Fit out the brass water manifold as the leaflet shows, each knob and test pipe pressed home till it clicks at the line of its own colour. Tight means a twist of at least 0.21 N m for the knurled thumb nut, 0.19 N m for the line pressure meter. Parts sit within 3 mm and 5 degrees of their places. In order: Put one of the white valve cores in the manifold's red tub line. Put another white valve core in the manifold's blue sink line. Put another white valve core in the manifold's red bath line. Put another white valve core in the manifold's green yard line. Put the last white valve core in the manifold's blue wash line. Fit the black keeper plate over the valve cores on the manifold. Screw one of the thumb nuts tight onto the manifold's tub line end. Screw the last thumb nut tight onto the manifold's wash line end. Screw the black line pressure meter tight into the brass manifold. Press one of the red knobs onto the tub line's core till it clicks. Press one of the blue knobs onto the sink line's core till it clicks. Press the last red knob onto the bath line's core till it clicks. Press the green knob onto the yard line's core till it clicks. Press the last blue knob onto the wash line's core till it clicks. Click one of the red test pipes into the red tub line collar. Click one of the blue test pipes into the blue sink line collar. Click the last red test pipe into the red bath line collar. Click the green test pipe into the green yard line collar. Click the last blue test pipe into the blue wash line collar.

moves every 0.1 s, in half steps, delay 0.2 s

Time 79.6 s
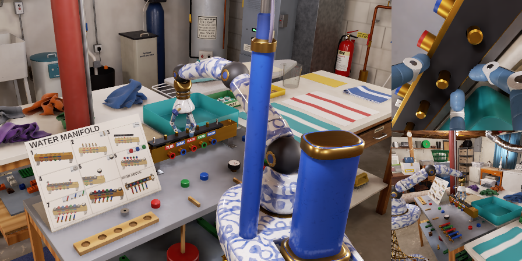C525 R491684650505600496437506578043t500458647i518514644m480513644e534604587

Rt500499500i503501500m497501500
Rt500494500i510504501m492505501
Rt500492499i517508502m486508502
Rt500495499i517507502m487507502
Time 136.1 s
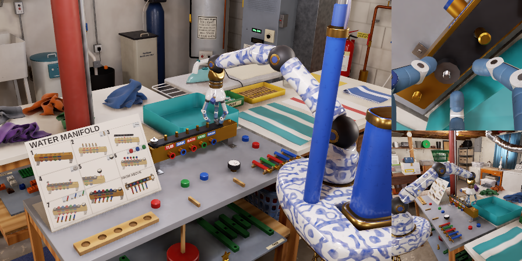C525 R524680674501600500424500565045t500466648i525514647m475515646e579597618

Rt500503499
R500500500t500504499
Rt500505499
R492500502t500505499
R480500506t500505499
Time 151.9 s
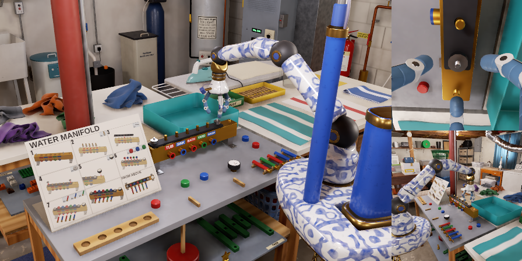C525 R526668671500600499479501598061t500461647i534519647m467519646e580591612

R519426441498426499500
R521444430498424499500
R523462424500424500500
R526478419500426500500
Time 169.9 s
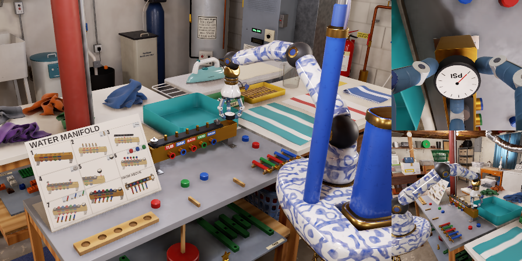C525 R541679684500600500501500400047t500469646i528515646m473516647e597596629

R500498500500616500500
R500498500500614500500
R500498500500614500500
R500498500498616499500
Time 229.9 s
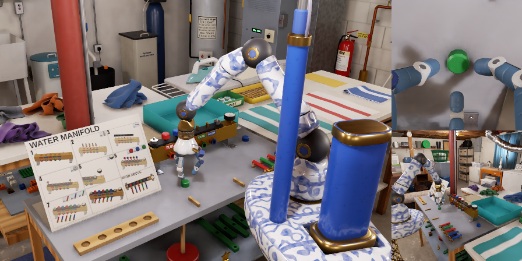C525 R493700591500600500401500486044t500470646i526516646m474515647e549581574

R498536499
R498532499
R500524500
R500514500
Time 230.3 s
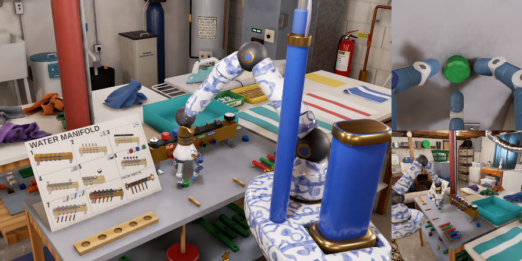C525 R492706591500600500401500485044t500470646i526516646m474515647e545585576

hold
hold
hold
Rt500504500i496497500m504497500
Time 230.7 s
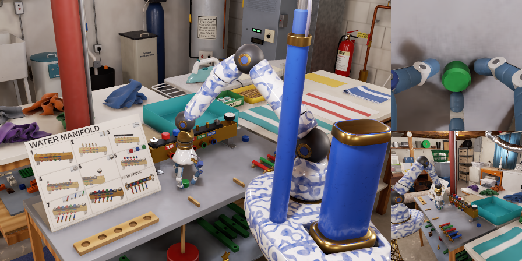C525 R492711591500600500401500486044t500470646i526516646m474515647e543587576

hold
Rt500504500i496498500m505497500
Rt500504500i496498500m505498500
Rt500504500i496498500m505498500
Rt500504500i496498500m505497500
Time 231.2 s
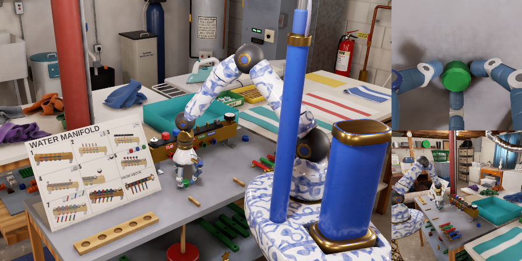C525 R492711591500600500401500486035t500474646i522513646m478512647e543587576

Rt500501500i499499499m502499499
Rt500508497i489494495m511493494
Rt500516493i480488489m521488488
Rt500521489i474485484m526485483
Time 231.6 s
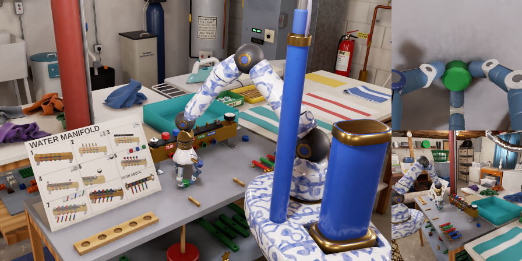C525 R492711591500600500401500486030t500476647i521512647m481511647e543587576

R502490501m525486484
R502474501t500520490m524486485
R505456508
R509442523
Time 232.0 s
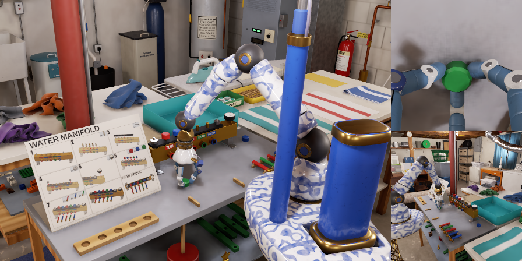C525 R492709591500600500401500486027t500478646i519511646m483511646e544586576

R514434545500500500500
R522430569
R530428586
R535428597
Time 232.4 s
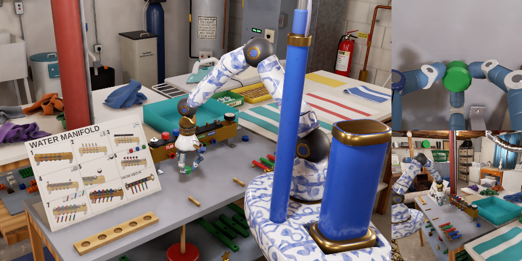C525 R494697598500600500401500485027t500478646i519511646m483511646e550581575

R537430602
R539430606
R533436607
R524446606
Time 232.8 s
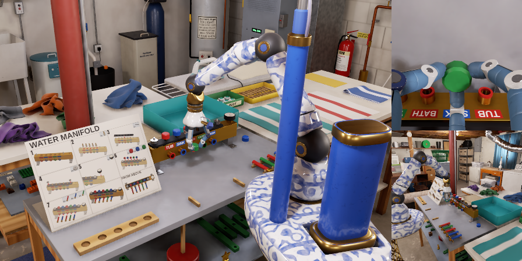C525 R502682618500600500401500485027t500478646i519511646m483511646e560578579

R513460601
R503472595503502499500
R496484583
R490490572
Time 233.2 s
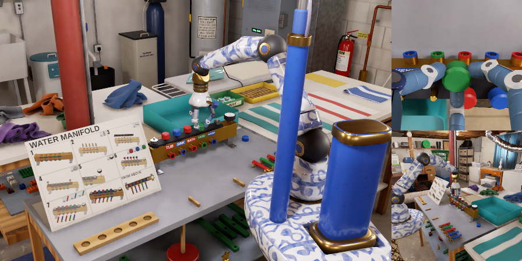C525 R507671640500600500401500485027t500478646i519511646m483511646e563581586

R490498556
R493506536
R497508519
R497504508
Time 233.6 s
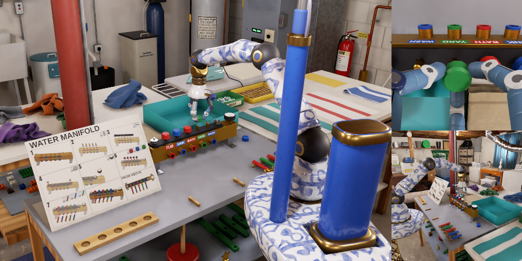C525 R505669654500600500401500486027t500478646i519511646m483511646e560590595

hold
hold
hold
R499500502497500498500
R497502505490500494500i475484484m523485486
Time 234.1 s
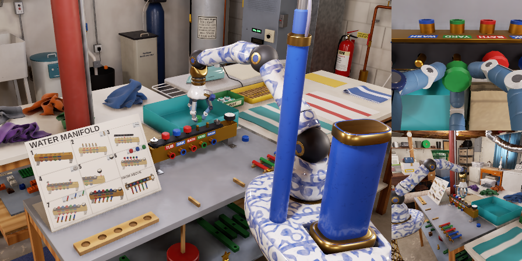C525 R505670655500600501401500486027t500478646i519511646m483511646e559592596

R495506504490500494500
R497510501
R501510498498500499500
R501512498
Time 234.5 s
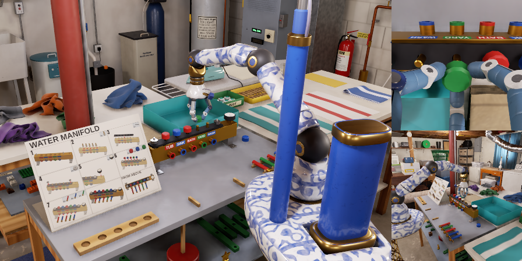C525 R504671656503600497401502486027t500478646i519511646m483510646e556596599

R500512500
R500512500
R500510500
R500512500
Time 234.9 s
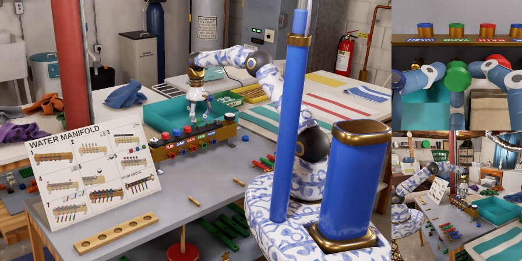C525 R504673656504600495401503486027t500478646i519511646m483510646e556597599

R500512500
R500510500
R500510500
R500512500
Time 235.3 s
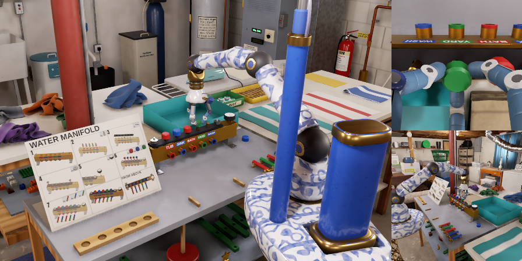C525 R504676656504600495401503486027t500478646i519511646m483510646e556598600

R500512500
R500510500
R500510500
R500514500
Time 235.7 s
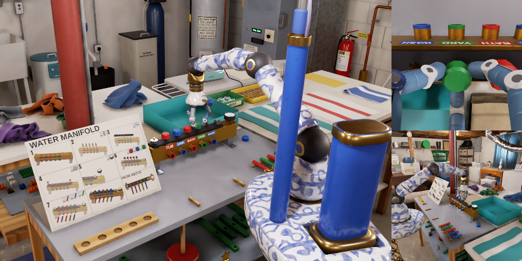C525 R504678656504600495401503486027t500478646i519511646m483510646e555599600

R500516500m522486487
R500520500
R500522500
R500524500i475486485m524486485
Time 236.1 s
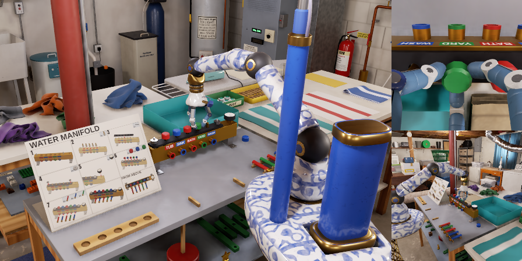C525 R504679656504600495401503486026t500478645i519511646m483510645e555599600

R500526500
R501530498
R499500502m522487487
hold
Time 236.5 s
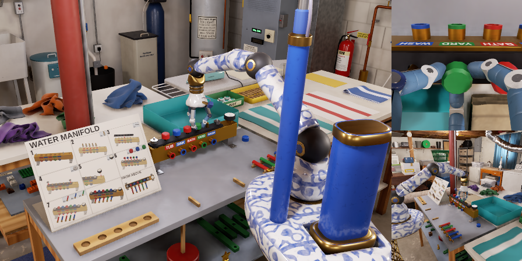C525 R504680656503600496401503486025t500478645i519510645m484509644e555599600

R500498500
hold
hold
Rt500518491i475485485m524490486
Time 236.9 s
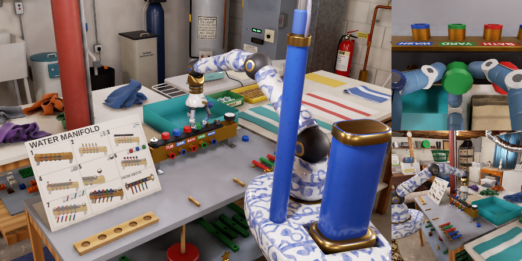C525 R504681656504600495401503486025t500478645i520511646m484507644e555600601

R501496498
R499492497
R498488499
hold
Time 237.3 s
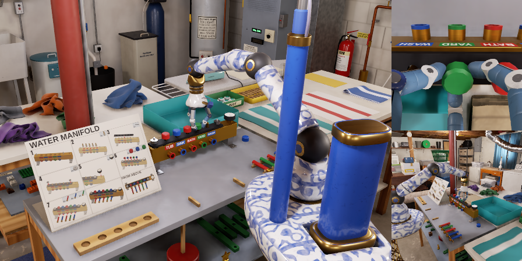C525 R504681656504600495401503486025t500478645i520511646m484507644e555599601

hold
R501498498
hold
hold
hold
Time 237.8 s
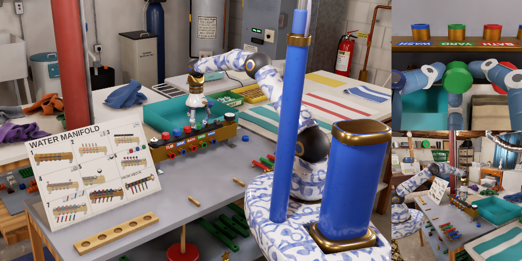C525 R504681656504600495401503486025t500478645i520511646m484507644e555599600

hold
R501498498
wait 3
Rt500511495i484490492m515493492
Rt500502499i497498499m503499499
Rt500499500i501500500m499500500
Rt500499500i501501500m499501500
R500500500t500499500i501501500m499501500
Rt500498500i502501500m499501500
Rt500494500i504503500m494505500
Rt500494500m493506501
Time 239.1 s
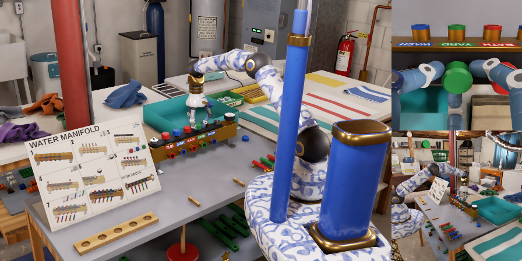C525 R504680656504600495401503486030t500476646i522512646m481508645e555599600

Rt500497500
Rm497503501
R500490500t500500501i501501500
R500470500
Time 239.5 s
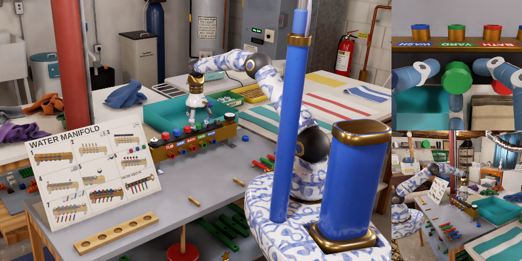C525 R504680656504600495401503486042t500470646i526515646m475514646e555599600

R508454503
R527450513
R554456527
R578462541502500501500
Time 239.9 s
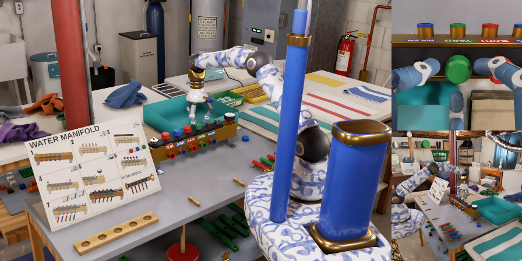C525 R505675656504600495401503486044t500470647i526515646m474514646e556598600

R598468551
R609472556502500501500
R615480562502500501500
R618492564503500502500
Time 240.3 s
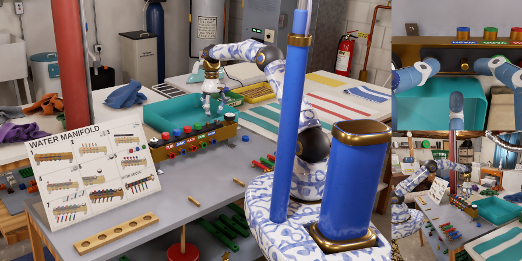C525 R523666665503600496401502486044t500470647i526515646m474514646e564593600

R613510568
R604530572502498501500
R592552571503498502500
R574574559
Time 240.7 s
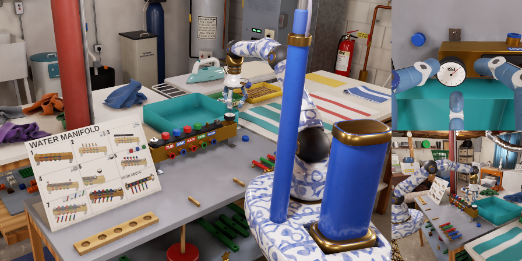C525 R547666679501600498401501486044t500470647i526515646m474514646e576593605

R553586546
R531588529503500499500
R515584517504500500500
R507574507
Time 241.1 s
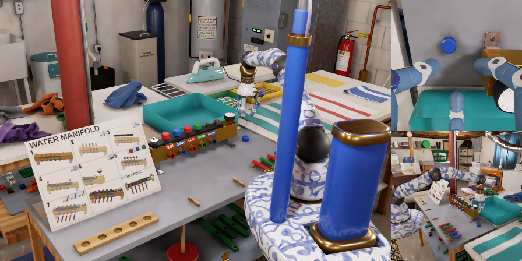C525 R561682691500600498401500485044t500470647i526515646m474514646e582604613

R502562504
R500548500
R498534499
hold
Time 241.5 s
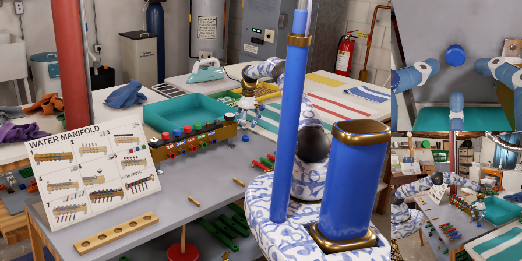C525 R563695692500600500401500485044t500470647i526515646m474514646e583611617

R500504500
hold
hold
R502514501
R502530501
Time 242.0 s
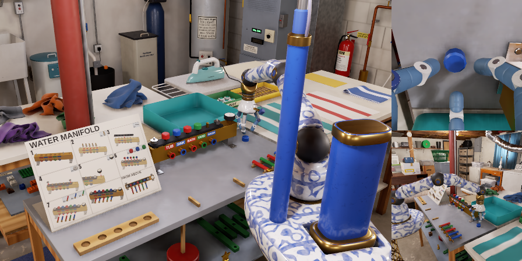C525 R562700692500600500401500485044t500470647i526515646m474514646e583612617

R503540502
R503538502
R502534501
R500526500
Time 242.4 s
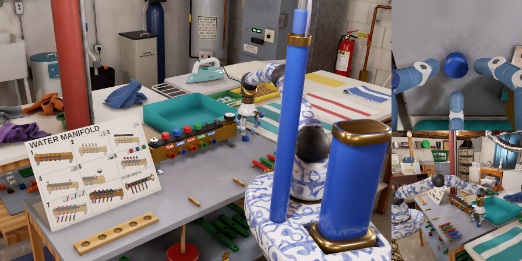C525 R563704692500600500401500485044t500470647i526515646m474514646e583615618

hold
R500504500
hold
hold
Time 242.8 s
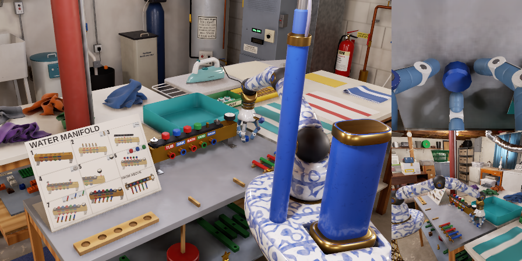C525 R563711692500600500401500485044t500470647i526515646m474514646e583618620

Rt500503500i498499500m502499500
Rt500506500i496498500m504498500
hold
Rt500506500i496498500m504498500
Rt500506500i496498500m504498500
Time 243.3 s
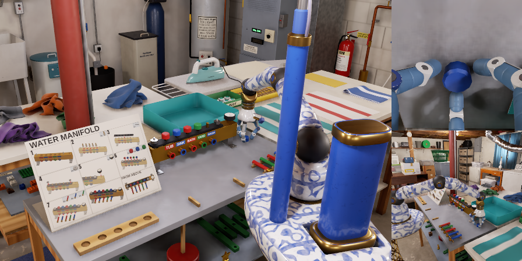C525 R563711693500600500401500485040t500473647i525514646m476514646e583618620

Rt500506500i496498500
Rt500501499i499499500m501500500
Rt500508496i490493495m510494495
Rt500516492i480488489m520488489
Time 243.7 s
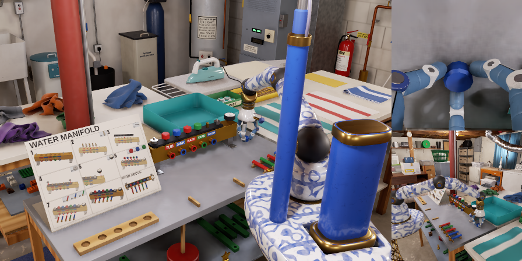C525 R563711693500600500401500485031t500478647i522513647m479512647e583618620

Rt500521489i474484484m526485484
R500496500m525486485
R500480500i475485485
R500462500
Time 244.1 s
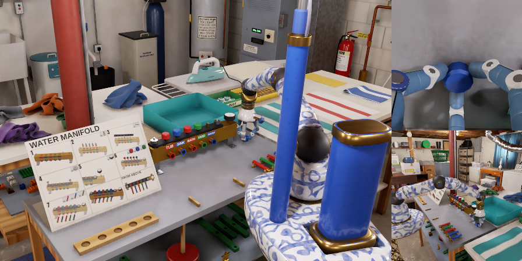C525 R563711693500600500401500485028t500480646i520512646m480511646e583618620

R499440497
R499422494
R496400488
R491386477
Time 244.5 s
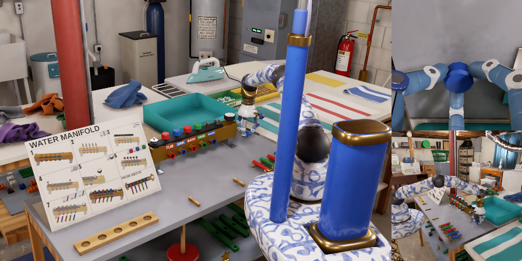C525 R563703693500600500401500485027t500481646i520512646m481511645e583614618

R477382462
R457386449
R426410441497502501500
R401440439
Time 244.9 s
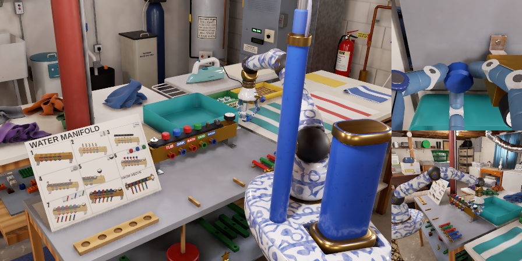C525 R561681688500600501401500485027t500481646i520512646m481511645e583601611

R388470442
R390490446
R398504451
R411508457500502500500
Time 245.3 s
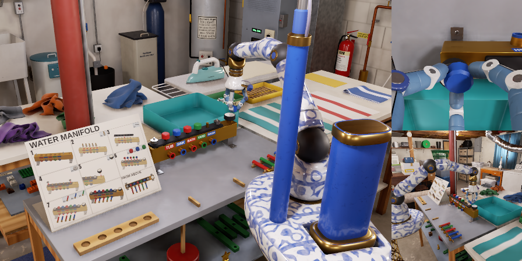C525 R542667676500600500401500486027t500481646i520512646m481511645e576591603

R426508464
R438508470
R456510479
R471514486
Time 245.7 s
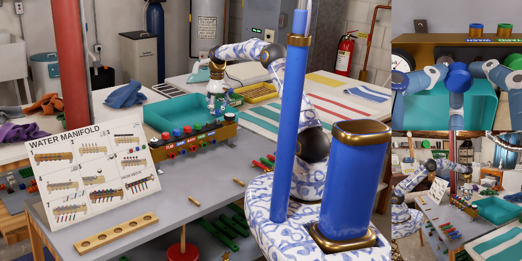C525 R524668668500600500401500487027t500481646i520512646m481511645e567591600

R485510493i475486485m526487485
hold
hold
hold
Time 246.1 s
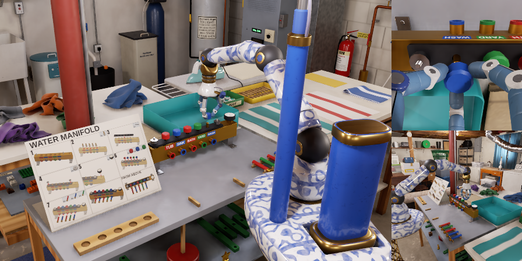C525 R516670663500600500401500487027t500481646i520512646m481511645e564593600

R502500501500500504500
R505502503499500509500
R507504504499500509500
R504508500
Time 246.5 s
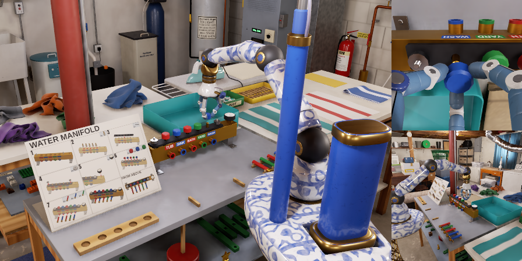C525 R516671664498600500401498487027t500481646i520512646m481511646e564592600

R500510500
R500512500
R500512500
R500512500
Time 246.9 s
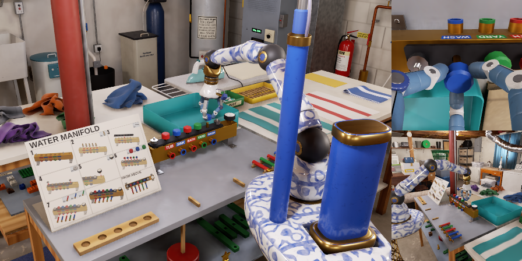C525 R516673664495600500401495487027t500481646i520512646m481511646e566592600

R500510500
R501510498
R503512499
R500512500t500518491i474485484m526488485
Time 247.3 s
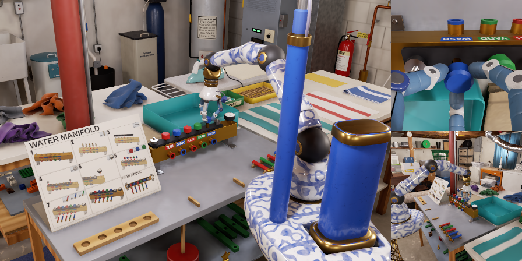C525 R516675664495600500401495487027t500481646i520512646m481511646e566593601

R500510500
R500510500
R500512500
R500512500
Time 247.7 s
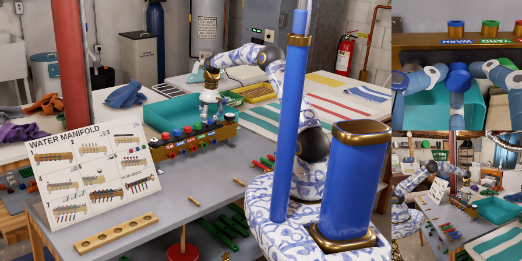C525 R516678664495600500401495487027t500481646i520512646m481511646e566593601

R500512500
R500514500
R500516500
R498518499
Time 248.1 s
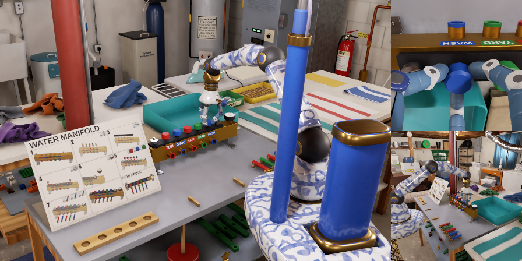C525 R516679664495600500401495487026t500481645i520512646m481511645e566594601

R498520499
R500524500
R500526500t500518491i476486486m523486487
R500528500
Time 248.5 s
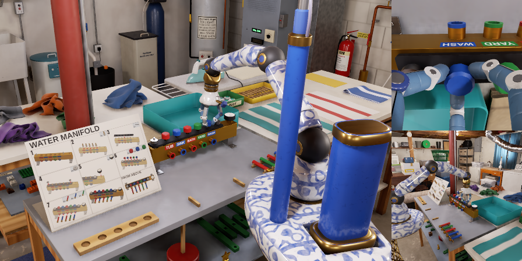C525 R516680664495600500401495487025t500482645i519512645m482511644e566594602

R499500502
hold
hold
hold
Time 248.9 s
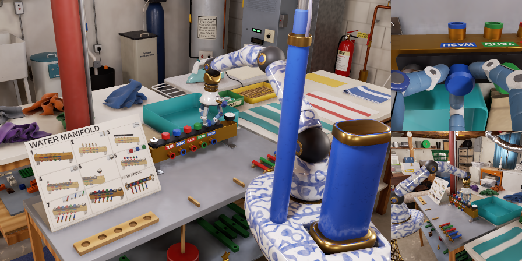C525 R516680664495600500401495487025t500482645i520512645m482510645e566594602

hold
hold
R499498497
R499494497
R500492500
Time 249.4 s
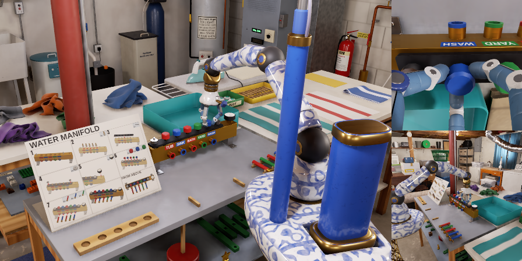C525 R516680664495600500401495487025t500482645i520512645m482510645e566594602

hold
hold
R501498498
hold
hold
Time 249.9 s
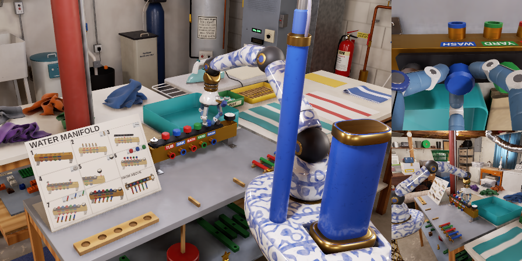C525 R516680664495600500401495487025t500482645i520512646m482510645e566594602

Ri475485485m524488485
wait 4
Rt500513494i482489491m518491491
Rt500504499i494497498m505497498
R500500500t500499500i501500500m499500500
R500500500t500499500i501501500m499501500
Rt500498499i501501499m499501499
Rt500498500i501501500m499501500
Rt500492500i505502500m495503500
Rt500492501i506503501m495503501
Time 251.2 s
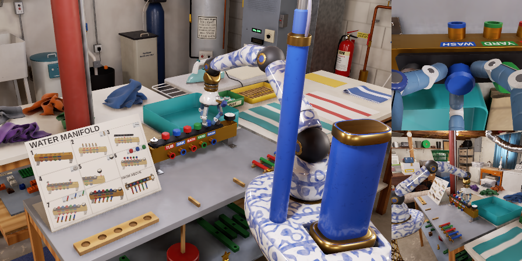C525 R516680664495600500401495487031t500479645i522514646m479512645e566594602

Ri504502501
Rt500497501i501500500
R500494500
R500476500m499501500
